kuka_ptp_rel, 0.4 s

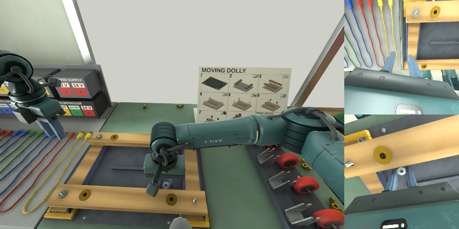R joints 83 10 -97 104 -99 84 -85, 350 36 24, 0 0 -100, 0 100 0, 22. L joints 99 73 -89 105 -85 99 17, 419 381 165, 0 0 -100, -25 -97 -1, 34. Torso joints 341. Base. Camera 116 4 477, 80 4 -60, 5 -100 0

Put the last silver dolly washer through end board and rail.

R: PTP_REL {A1 0.56, A2 0.09, A3 0.53, A4 0.30, A5 0.67, A6 0.49, A7 0.08}
R: GRIP(0.3)
